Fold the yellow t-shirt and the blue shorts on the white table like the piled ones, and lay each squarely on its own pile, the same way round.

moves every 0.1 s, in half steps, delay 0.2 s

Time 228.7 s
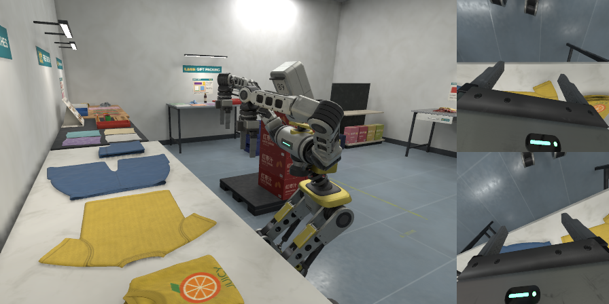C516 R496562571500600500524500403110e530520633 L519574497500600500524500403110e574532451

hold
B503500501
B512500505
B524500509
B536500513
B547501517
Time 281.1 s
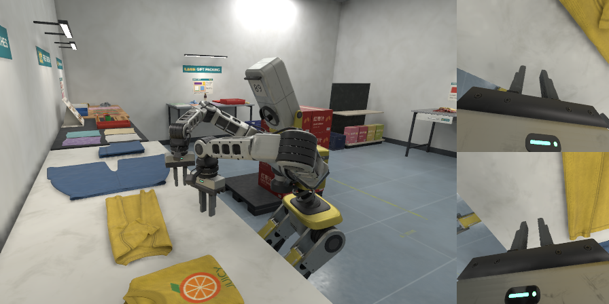C516 R454609497500600500405500470022e473544565 L485610443500600500427500568030e540544397

B500500440
B500500451
L501500497 B500500464
B500500479
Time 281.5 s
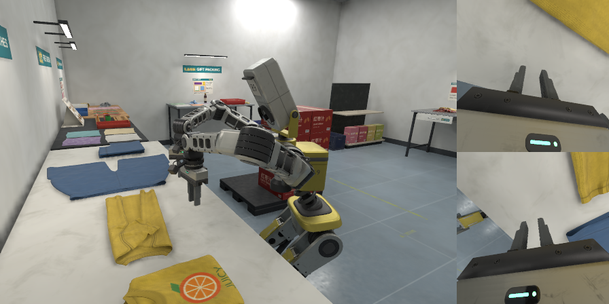C516 R453609522500600500400500492022e486544583 L471610463500600500443500582030e516544405

R501500497 B503500493
L501500497 B513500500
B529500501
R496502500 B542500500
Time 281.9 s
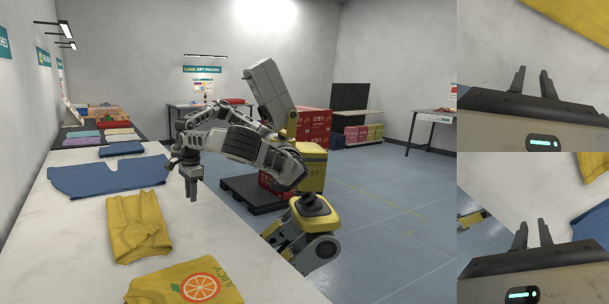C516 R453608528500600500400500497022e491544589 L468610468500600500448500585030e508544409

B546500500
B539500500
B525500500
L503498501
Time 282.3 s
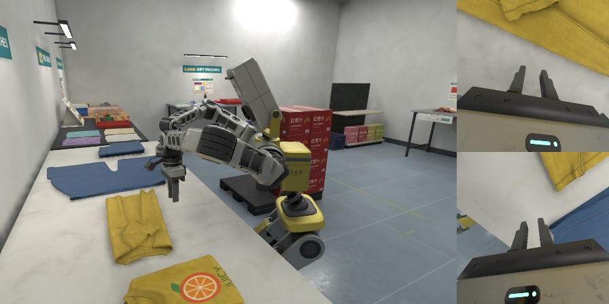C516 R437609528500600500400500497022e475544589 L453610467500600500448500585030e493544409

hold
hold
hold
hold
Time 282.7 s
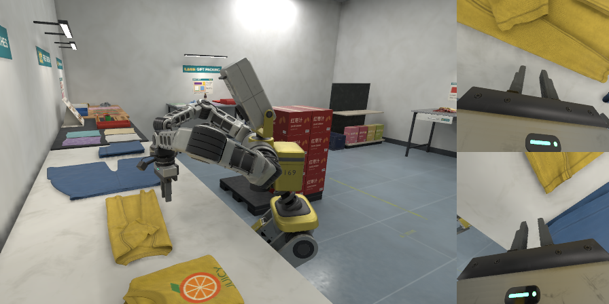C516 R431608528500600500400500497022e468544589 L447610467500600500448500585030e487544409

hold
R498500497498508501523 L482500496500502500515
R495500491496514505500 L462500494498502501500
R493502488494518506500 L450500494499502503500
R493502488494522506500 L448500493499502503500
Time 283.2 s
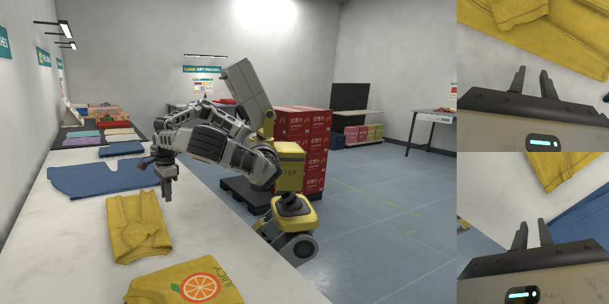C516 R431608527499600500400499499027e469544589 L445610467500600500448500586041e487544409

R492502486494524506500 L443500493499504503500
R491502484494526506500 L437502494497504504500
R488502484493526508500 L434500496497504504500
R488504484492528509500 L433500499497504504500
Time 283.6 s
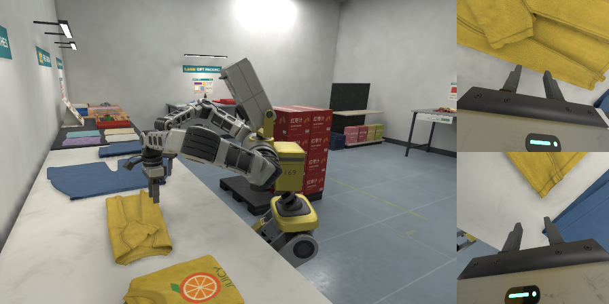C516 R430609525495600496401495515045e469543588 L434610466499600499450500587045e482545413

R490504483492532509500 L434500505498504505500
R487504482492534509500 L434502510498504505500
R486504480492534509500 L436502513498504505500
R486506480490534510500 L439502518498506505500e469506547
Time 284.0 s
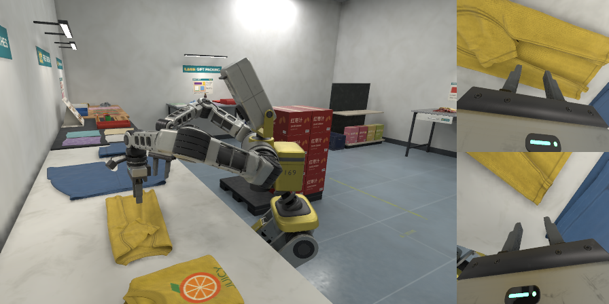C516 R427610521487599492407491536045e469542587 L420610466496600498453500588045e476547419

R486506480489534509500 L445500524498506505500e471504551
R485506478488534507500 L449502531497504506500
R482508476488532507500e502490478 L448506543497502506500
R482510476486530508500 L446510556497502506500
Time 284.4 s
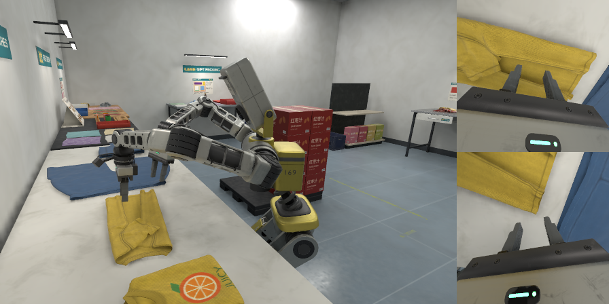C516 R424611517478597490420488559045e470540584 L407610470493600497456500590045e469549429

R481510474485528506500 L446512563497502506500
R482512476487528505500 L447514564497502506500
R483512478487528505500 L451516560497502506500
R487514482487528505500 L460518550498502508500
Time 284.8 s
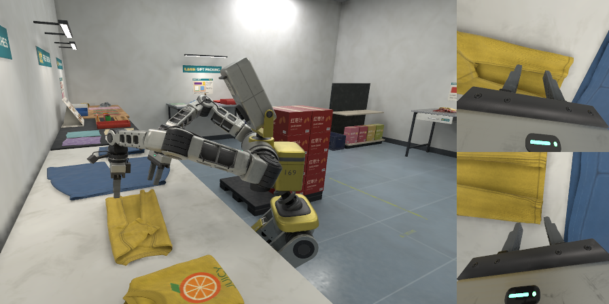C516 R420613511470594486437492577045e469539580 L395612481489599494458500591045e462553445

R490514487487526505500 L471518535498502508500
R495516491489522504500 L482518521498502505500
R498518497493514504500 L492520509
R499518498 L497522504
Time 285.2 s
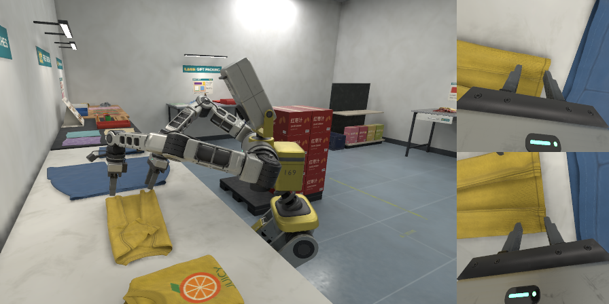C516 R417616507464592483454498589045e469539576 L387616492484598493459500591045e459560461

R500520500 L499522498
R501522502 L499520498
R500522500 L500520500
R502520499 L500520500
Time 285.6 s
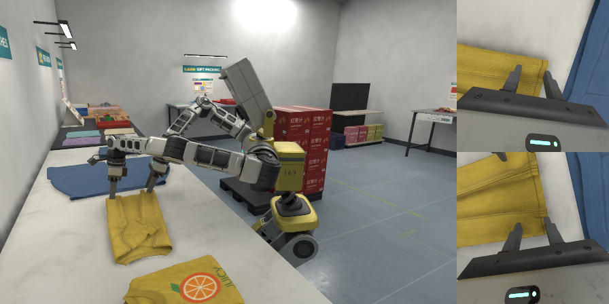C516 R417619507461591483460500592045e468539574 L386620493483598493460500591045e458563463

R500520500 L500520500
R500518500 L500516500
R500510500 L500510500
hold
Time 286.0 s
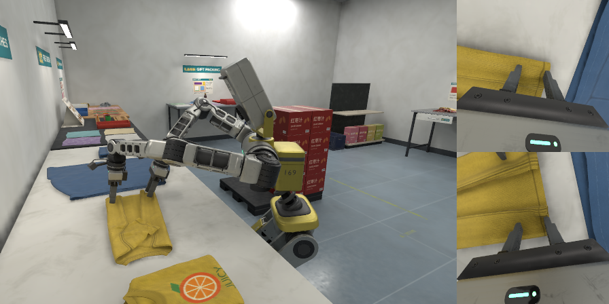C516 R417624507461591483460500591045e467541574 L386624493483598493459500591045e458565462

hold
hold
R500504500500500500497 L500502500500500500497
R501504497 L501502497
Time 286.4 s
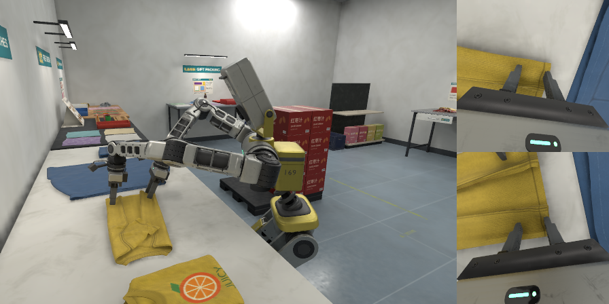C516 R417625507461590483459500591045e467541573 L386626493483598493459500591045e458566462

R503502496499500498497 L501502497498500501497
L501502497
R501504497500500500497 L501502497500500500497
R503504496 L502502495
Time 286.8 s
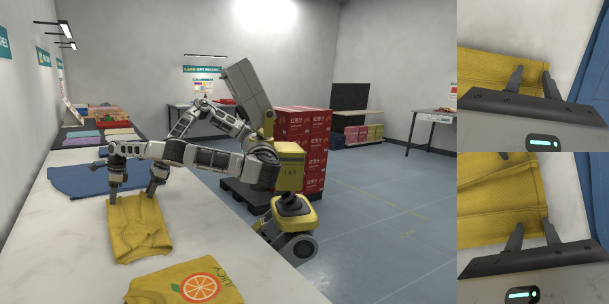C516 R417625506461590483459500591039e467541573 L386626493482598492460500591039e458565461

R503502496502500499497 L502502495500500500497
R502502495
R502504495499500498497 L501502497500500500497
L502502495
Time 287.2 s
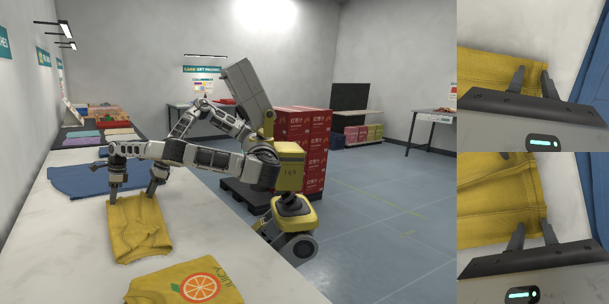C516 R418625506461591483460499592033e467541572 L386626492482598492460500591033e458565460

R503502496500500500497 L502502495499500498497
hold
R503504496500500500497 L501504497500500500497
R503504496
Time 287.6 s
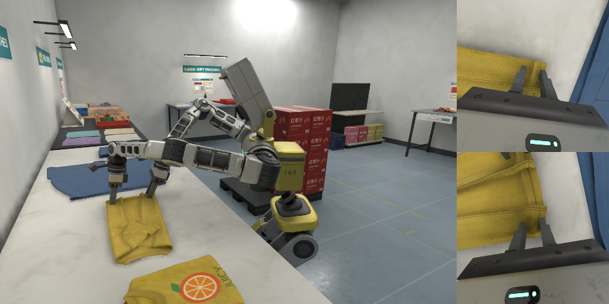C516 R418625505461591483460500592027e467541572 L386626491482598492460500591027e458564459

R503502496499500498497 L500502496500500500497
R503504496 L502502495
R501504497500500500497 L503502496500500500497
R502502495 L501504497
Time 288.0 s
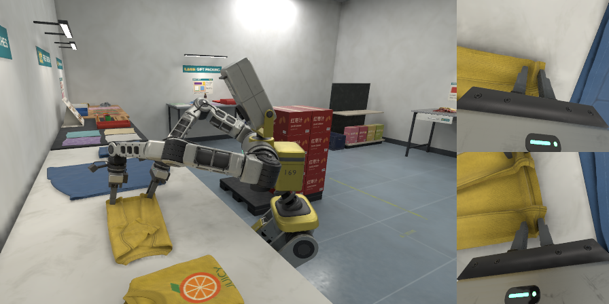C516 R418625504461590483460500592021e467541571 L387626490482598492460500591021e458564459

R503504496502500499497 L501504497500500500497
R503504496 L502504495
R501504497499500498497 L502504495499500498497
R503504496
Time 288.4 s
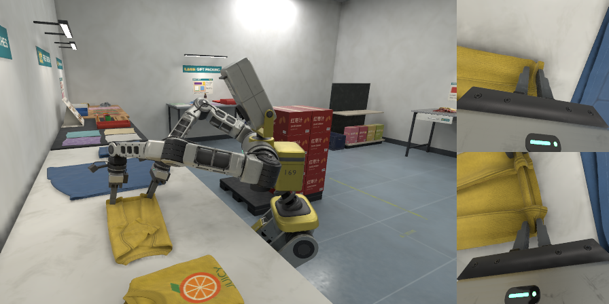C516 R419625504461590483460500592016e467541571 L387626490482598492460500591016e458563457

R503504496500500500497 L501504497500500500497
hold
R501504497502498499497 L501504497500500500497
hold
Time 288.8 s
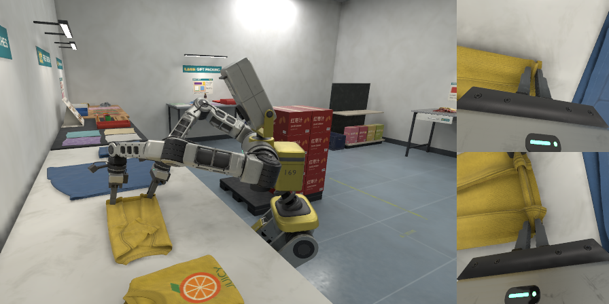C516 R419625503461590483460500592011e467541570 L387626489482598492460500591011e458563457

R500504500499500498497
hold
L499504498500500500497
R500500500 L499502498500500500505
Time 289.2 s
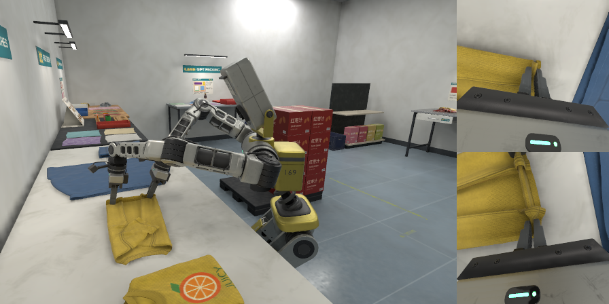C516 R419625503461590483460500592006e467541570 L387626489482598492460500592008e458563456

R502490499 L499490498500500500505
R502476499500500500500 L501476497
R503464496 L502464495
R502458492499500503500 L503458494499500503500
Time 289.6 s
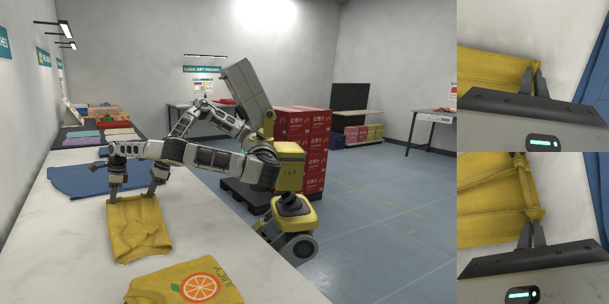C516 R419624503461591483460500592006e467541570 L387624489482598492460500592007e458563456

R505456488 L506456490
R509454483e515478494 L507454484
R511454478498500501500e515478489 L511452478
R512454473 L512452473498500501500
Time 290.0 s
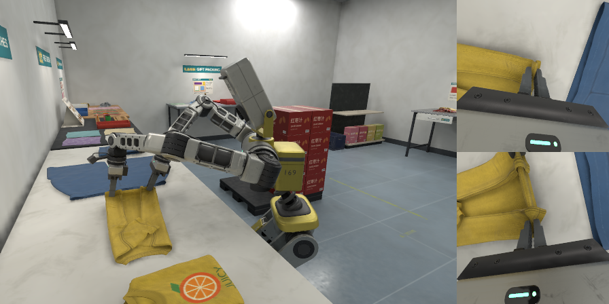C516 R420616501460590483460500592006e469538571 L388617487481598492460500592007e460558454

R515454466499500503500 L515454466
R518456462 L518456462499500503500
R520458459499500503500 L519458457499500503500
R522462453 L522462453
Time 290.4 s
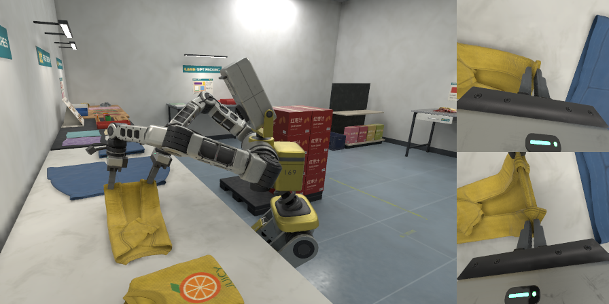C516 R423605494459589482460500592006e472533568 L391605481480598491460500592007e462551448

R521466451 L523468451498500501500
R523470448498498501500 L524472450e529476454
R524476450 L524476450499500503500e530476456
R523480451499500503500 L523480451
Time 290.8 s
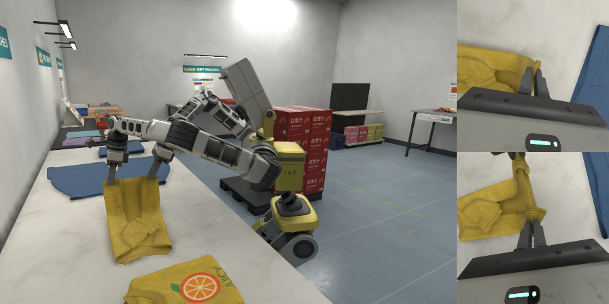C516 R427597486458589482460500592006e475531561 L395598472479597491460500592007e467546437

R523484451 L521486451
R522490453499500503500 L520488454
R520494459 L520492459498500501500
R517496465498500501500 L517496465
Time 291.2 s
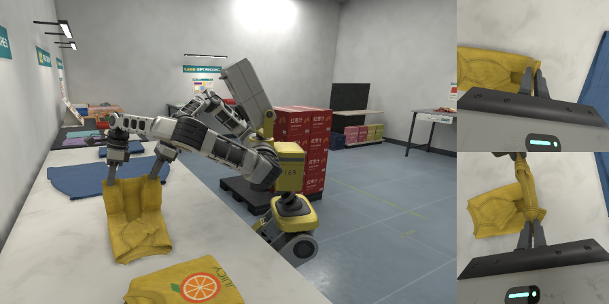C516 R432593475457588481460500591006e478530553 L400594461477597490460500592007e474542428

R509498479 L509498479
hold
L500500500
hold
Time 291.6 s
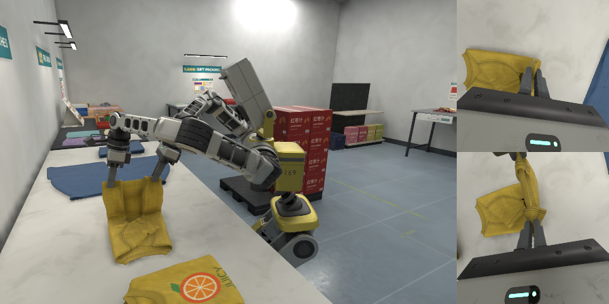C516 R435592467456588481460500592006e479531546 L404592454477597490460500592007e478542421

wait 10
R499500503 L499500503 B500500501
L498500505 B500500503
R498500505500502500500 L498500508 B500500507
R497500506 L496500509501502502500 B500500510
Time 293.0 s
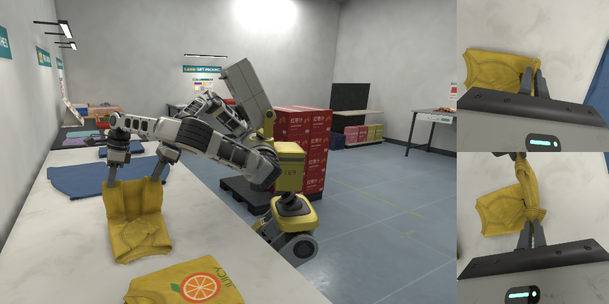C516 R435592468456588480460500592006e479531547 L404592454477597490460500592007e478542422

R496500509500502500500 L494500510 B500500512
R494500515500504500500 L493500516500504500500 B500500515
R492500518500504500500 L490500524500506500500 B500500517
R491500521500504500500 L488500527500506500500 B500500519
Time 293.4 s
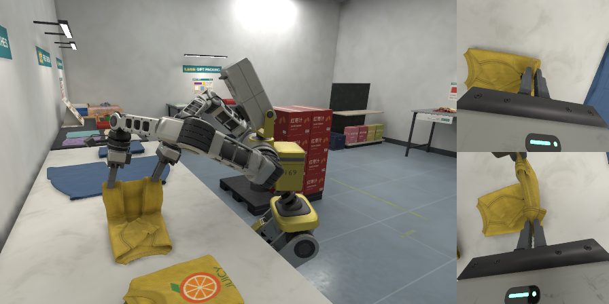C516 R436592466456588480459500591006e478530546 L404592452476597489459500591007e479542421

R490500524500506500500 L485500531500506500500 B500500521
R490498526500508500500 L485500534500506500500 B500500522
R488500527500508500500 L484500537500508500500 B500500523
R485500531500508500500 L483500539500508500500 B500500523
